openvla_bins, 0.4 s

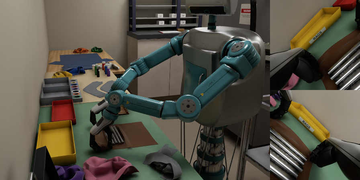R -180 179 1322, -5 96 29, -96 4 -28, 0, tips 16 44 123, 23 54 126, 5 51 124. L -132 237 1126, 21 91 35, 94 -29 19, 28, tips 15 -26 124, 21 -68 125, 4 -68 125. Base. Camera 589, 0 -95 -31

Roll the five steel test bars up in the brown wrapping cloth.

128 128 128 128 128 128 0 128 128 128 128 128 128 128 128 128 126 128 127 126 127 133 110 128 132 128 128 123 129 128 124 128 128 128 128
